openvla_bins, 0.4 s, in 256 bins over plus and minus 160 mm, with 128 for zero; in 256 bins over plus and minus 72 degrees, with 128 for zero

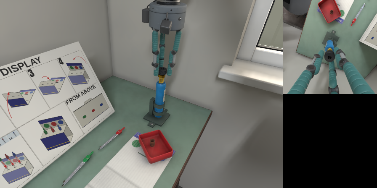R 69 -81 597, -2 82 57, -83 31 -47, 35. Base. Camera 1258, 2 -83 -56

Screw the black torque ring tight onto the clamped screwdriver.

128 128 128 129 58 80 69 128 128 128
